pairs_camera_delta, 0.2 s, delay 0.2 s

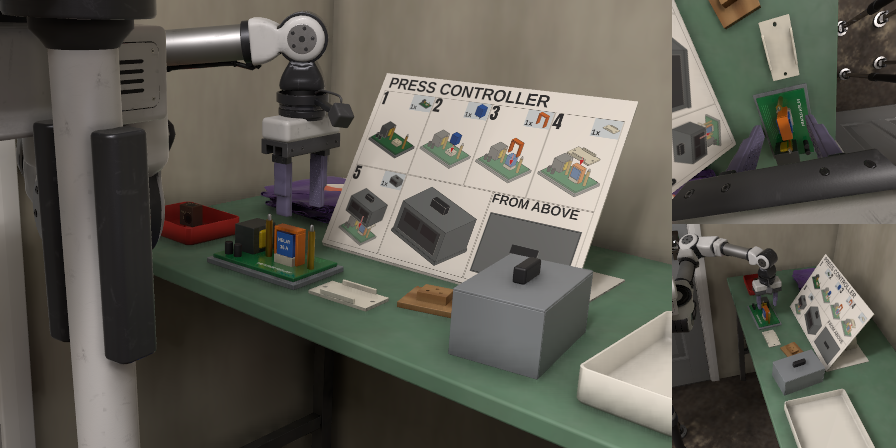R -49 -30 1154, -3 96 28, -62 20 -76, 58. Base. Camera 394, 4 -96 -27

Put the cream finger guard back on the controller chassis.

position x=+53 y=+37 z=-51 rotation rx=-0.1 ry=+0.0 rz=+0.0 grip=+10 | base forward=+0 left=+0 turn_left=+0.0
